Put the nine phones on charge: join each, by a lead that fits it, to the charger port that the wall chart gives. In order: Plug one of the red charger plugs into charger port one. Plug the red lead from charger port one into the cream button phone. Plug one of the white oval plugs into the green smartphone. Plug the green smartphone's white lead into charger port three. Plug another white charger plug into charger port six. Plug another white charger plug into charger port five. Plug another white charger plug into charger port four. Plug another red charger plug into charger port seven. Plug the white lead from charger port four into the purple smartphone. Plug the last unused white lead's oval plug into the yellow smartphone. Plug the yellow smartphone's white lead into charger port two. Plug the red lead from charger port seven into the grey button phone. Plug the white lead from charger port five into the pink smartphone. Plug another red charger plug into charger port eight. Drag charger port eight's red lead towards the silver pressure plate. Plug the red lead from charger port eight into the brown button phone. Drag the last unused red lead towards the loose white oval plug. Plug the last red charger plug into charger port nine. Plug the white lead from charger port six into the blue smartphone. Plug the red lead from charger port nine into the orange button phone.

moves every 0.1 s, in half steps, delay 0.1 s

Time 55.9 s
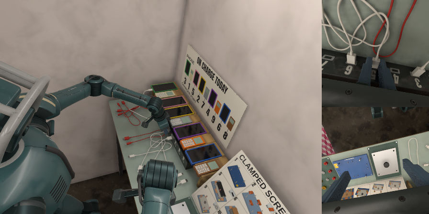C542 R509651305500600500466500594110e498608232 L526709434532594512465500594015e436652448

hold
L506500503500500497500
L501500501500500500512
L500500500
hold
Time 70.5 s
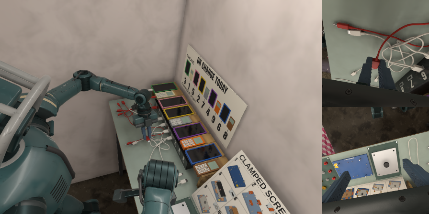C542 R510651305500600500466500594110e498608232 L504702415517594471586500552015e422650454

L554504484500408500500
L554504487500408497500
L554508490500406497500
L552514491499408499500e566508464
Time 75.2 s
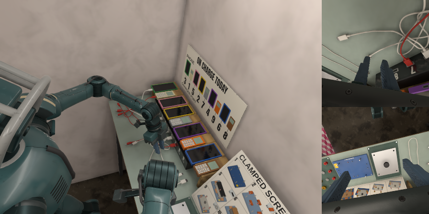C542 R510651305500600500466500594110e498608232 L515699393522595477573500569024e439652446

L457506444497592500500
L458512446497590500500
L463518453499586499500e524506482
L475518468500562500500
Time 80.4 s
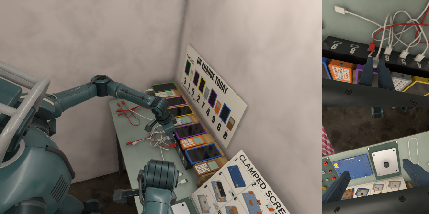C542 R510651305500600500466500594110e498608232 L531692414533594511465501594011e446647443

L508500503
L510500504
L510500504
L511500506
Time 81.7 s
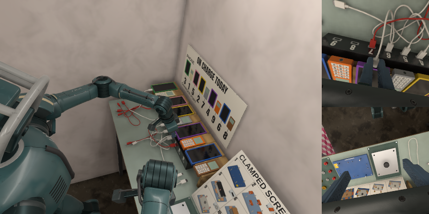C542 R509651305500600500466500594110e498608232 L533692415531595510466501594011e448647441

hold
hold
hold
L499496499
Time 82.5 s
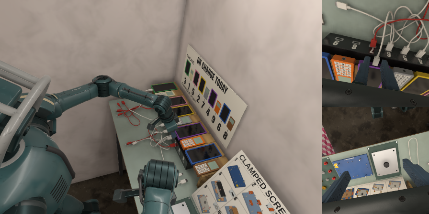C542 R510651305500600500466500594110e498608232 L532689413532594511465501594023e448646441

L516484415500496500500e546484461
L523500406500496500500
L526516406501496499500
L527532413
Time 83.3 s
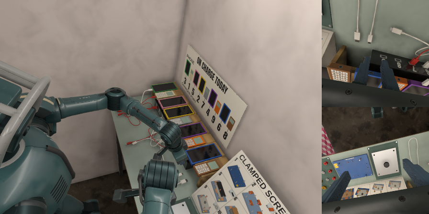C542 R510651305500600500466500594110e498608232 L540695378531594513461500592023e466648421

L504534490
L500516497500500500500
L500504500e500496500
Le501492501
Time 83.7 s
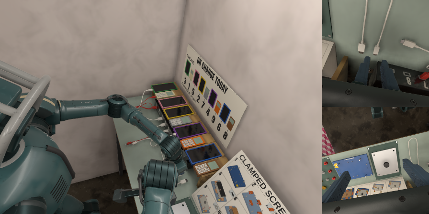C542 R510651305500600500466500594110e498608232 L541704374531594514460500591023e467653417

hold
hold
L500506500
L500516500
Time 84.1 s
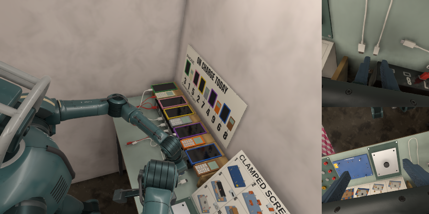C542 R510651305500600500466500594110e498608232 L541704374531594514460500592023e467652417

L500532500
L499544499
L499538499
L500526500
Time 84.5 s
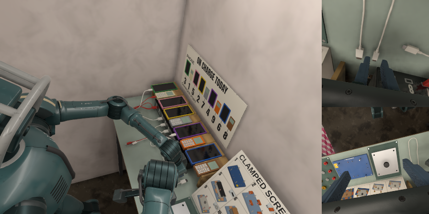C542 R510651305500600500466500594110e498608232 L541711374531594514460500591023e466656416

L500514500
L500508500
hold
L500504500500500500477
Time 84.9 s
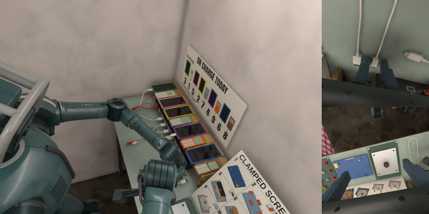C542 R509651305500600500466500594110e498608232 L541714374531594514460500591023e466657416

hold
hold
hold
hold
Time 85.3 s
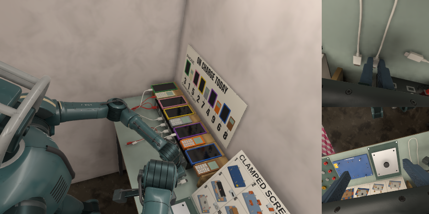C542 R510651305500600500466500594110e498608232 L541714374532594514460500591011e466657416

hold
L500494500
L500482500500500500500
L500456503
L498432507
L494416517500502500500e495456524
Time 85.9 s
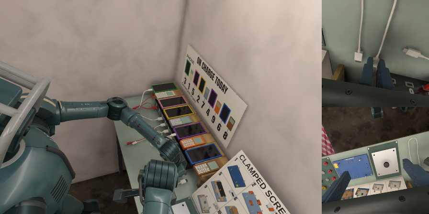C542 R510651305500600500466500594110e498608232 L541707375532594514460500592011e466654418

L485414534e488452537
L474428556500502500500e471466553
L465452576e456480564
L460470588500502500500e445486570
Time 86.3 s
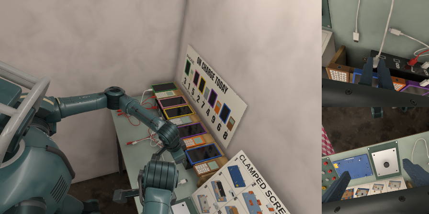C542 R510651305500600500466500594110e498608232 L537691382532594513461500592011e463647425

L459480593e438492568
L459486595501502501500e437494561
L457492594e434496555
L457496597500502500500e428496553
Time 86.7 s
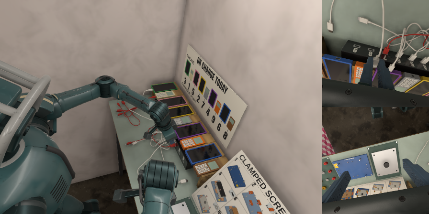C542 R510651305500600500466500594110e498608232 L527686405533594513463500593011e446644443

L457498597500502500500
L459502595
L462506596501502501500
L469510594
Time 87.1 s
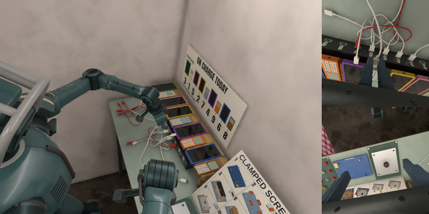C542 R510651305500600500466500594110e498608232 L518686427533594512464500593011e430644452

L477518592500502500500
L496526568
L513528543
L518520522
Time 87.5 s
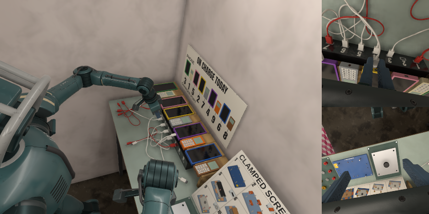C542 R509651305500600500466500594110e498608232 L515690443533594512465501594011e424645455

L513510507
L507502502
hold
hold
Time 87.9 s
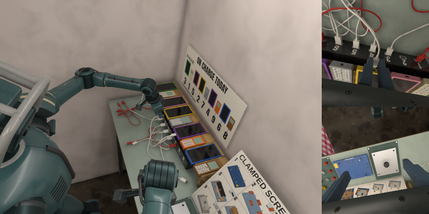C542 R510651305500600500466500594110e498608232 L518692446533594512465500594011e426646454

hold
L501500501
L503500503
L507500504500502500500
L510500504
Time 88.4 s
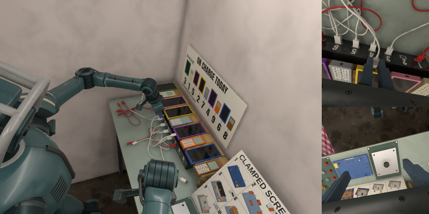C542 R510651305500600500466500594110e498608232 L519692447533594512466500594011e426646454

L510500504
L508500503e511492497
L511502503
L513502504
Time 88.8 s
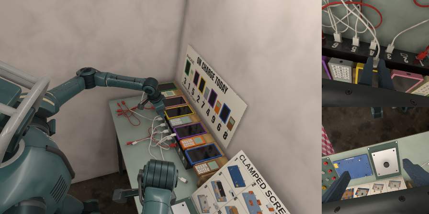C542 R509651305500600500466500594110e498608232 L520692447532594512466500594011e428645453

L515502507
L517502506501500499500
L515502507
L514502506
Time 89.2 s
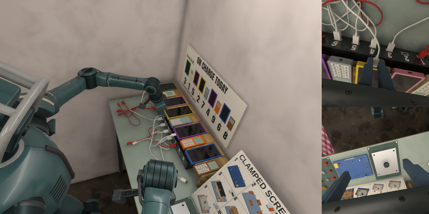C542 R509651305500600500466500594110e498608232 L521692448531594512466500594011e430645452

hold
hold
L507500502501500499500
L500500500500500500512
hold
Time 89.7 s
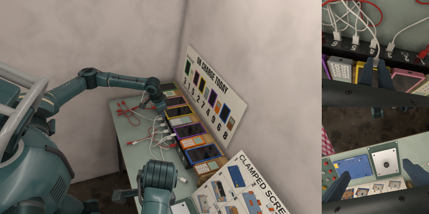C542 R509651305500600500466500594110e498608232 L521692448531594512466499594011e430645452

hold
L499500499
L499498499
L497494500
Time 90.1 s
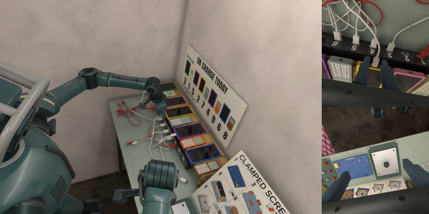C542 R510651305500600500466500594110e498608232 L521692447531594511466500594023e430645452

L496486496500502500500
L493474479500506500500
L496464459500512500500
L510470432501518501500
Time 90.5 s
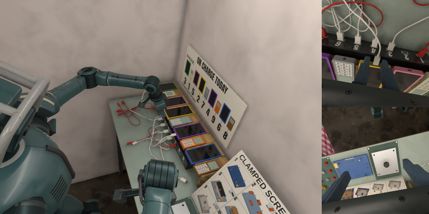C542 R510651305500600500466500594110e498608232 L520689445531594511468500595023e429644453

L523482411501524501500
L530492402503528500500
L533498402501530499500e549494475
L534504400500530500500
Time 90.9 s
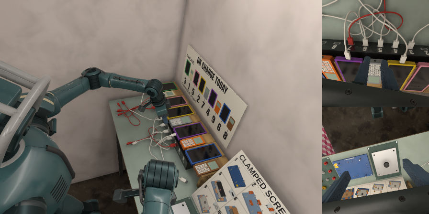C542 R510651305500600500466500594110e498608232 L525684425533594506488498599023e439643448

L534506400500528500500
L533510402500528500500
L534512400501530499500
L534518403501528499500
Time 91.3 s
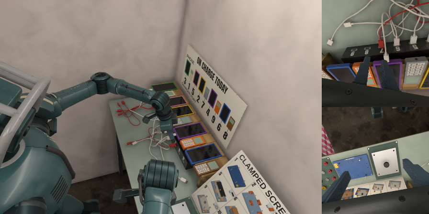C542 R510651305500600500466500594110e498608232 L531685405533594500508498600023e448644442

L536522404501528499500
L533528407501528499500e549506447
L531536409501528499500
L530550421501528499500
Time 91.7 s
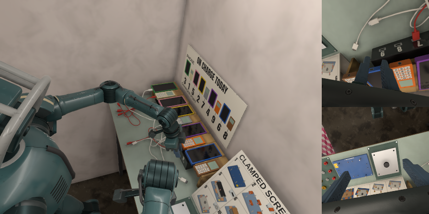C542 R510651305500600500466500594110e498608232 L539690383533594494529496595023e459646430

L524560435501528499500
L513552459500520497500
L506534483499510499500
L501516496500504500500
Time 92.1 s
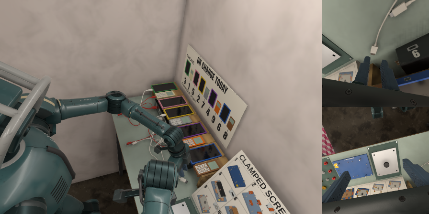C542 R510651305500600500466500594110e497609232 L544702369532594488547495588023e465652420

hold
hold
hold
hold
hold
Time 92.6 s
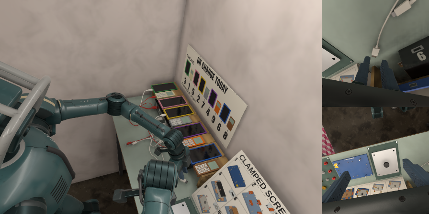C542 R510651305500600500466500594110e498609232 L544704368532594488549495587023e465653420

L500508500
L503518500
L503532500499502499500
L500540500
L500536500
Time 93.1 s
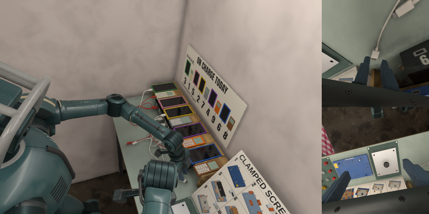C542 R510651305500600500466500594110e497609232 L544709368532594487549495587023e465656419

L500524500
L500514500
L500508500
hold
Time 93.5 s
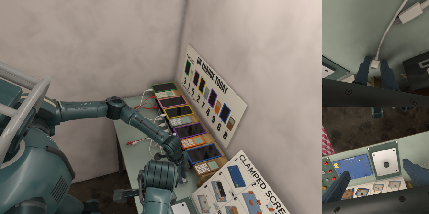C542 R510651305500600500466500594110e497609232 L544713368533594487549495587023e464658419

hold
hold
L500506500500500503484
hold
hold
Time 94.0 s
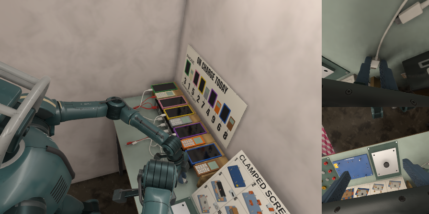C542 R509651305500600500466500594110e498609232 L544713368533594488549494587016e465658419

hold
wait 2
L500496500499500501500
L500484500500500500500
L501456501499494499500e503470509
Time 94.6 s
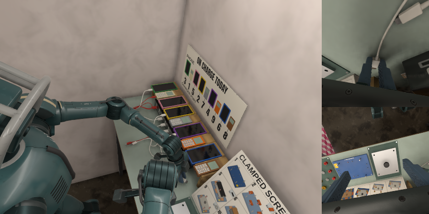C542 R510651305500600500466500594110e497609232 L545712368533594487549495587015e465657419

L498430507499490499500e503458514
L491420525500484500500e493464524
L484422544499480501500e485466534
L476438567499478501500
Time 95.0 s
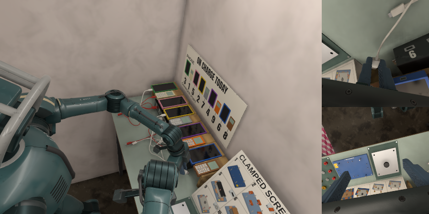C542 R510651305500600500466500594110e498608232 L543696374534593491539495592015e463649424

L467458584499478501500
L464474593499478501500
L464482596499478501500
L464490596499478501500
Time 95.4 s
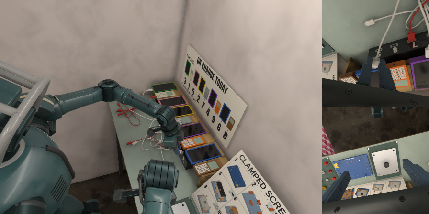C542 R510651305500600500466500594110e498608232 L536689391535593495524496597015e456646434

L463494597499478501500e445490547
L462494598500480500500
L464494598500480500500
L463498600499478501500
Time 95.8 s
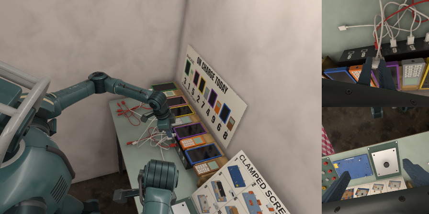C542 R510651305500600500466500594110e498608232 L527687416535593501506497600015e439645447

L464500598499478501500
L463500600500476500500
L462502598500476500500e447492523
L463502600500478500500e447490520
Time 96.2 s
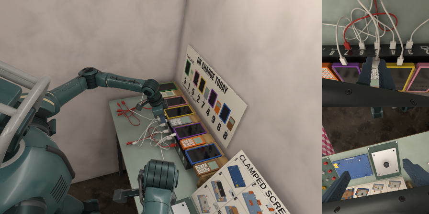C542 R510651305500600500466500594110e498608232 L520687435535594505490498600015e430645452

L463504600500478500500e452494516
L464510596500478500500
L466518591500480500500
L472536572500482500500
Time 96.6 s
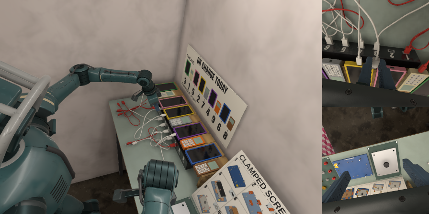C542 R510651305500600500466500594110e498608232 L512689457534594510474499597015e420644456

L482554548500486500500
L491566522500492500500
L498568507
L501556501
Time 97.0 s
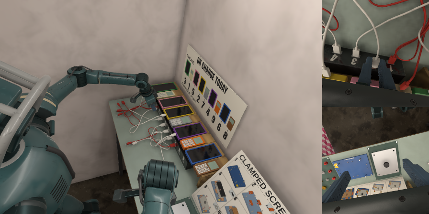C542 R510651305500600500466500594110e498608232 L509703466533594513465499594015e416648456

L503540500
L503524500
L501512499
L500504500
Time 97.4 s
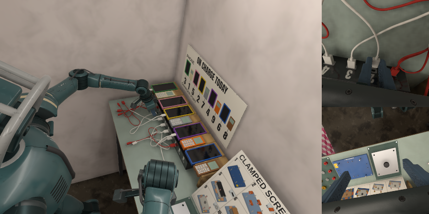C542 R510651305500600500466500594110e498608232 L510709466533594513465499594015e416651456

hold
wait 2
L503498500501500501500
L506498503
L508498503504500501500
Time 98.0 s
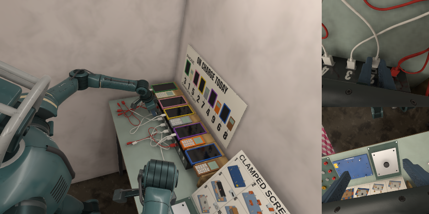C542 R510651305500600500466500594110e498608232 L510709467532594513466498594015e417651456

L508498503
L508498503
L508500503
L510502504
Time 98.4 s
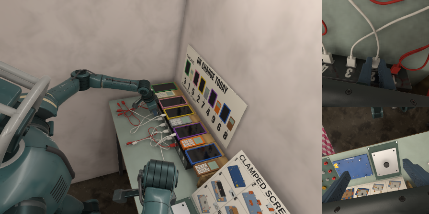C542 R509651305500600500466500594110e498608232 L512709467531594515465497594015e419651455

L513502504
L514502506
L515502507
L518502507
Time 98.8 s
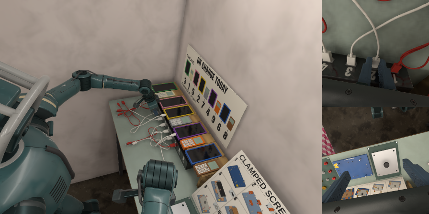C542 R509651305500600500466500594110e498608232 L513709468530594514466497594015e421651455

L520502509e514494497
L515502507
hold
L515502507
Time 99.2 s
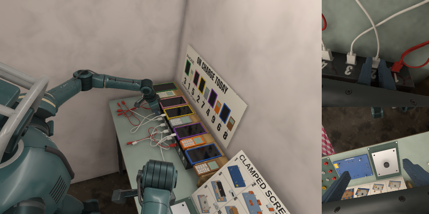C542 R509651305500600501466500594110e498608232 L514709468530594514465497594015e422650454

hold
L503502503501500499500
hold
hold
hold
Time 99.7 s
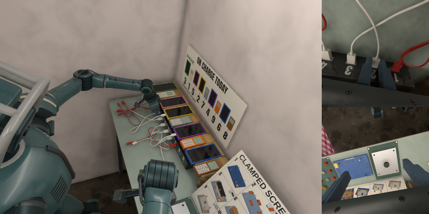C542 R510651305500600500466500594110e498608232 L514709468530594514465497594015e422650455

hold
hold
L503502500
L499500499500500500512
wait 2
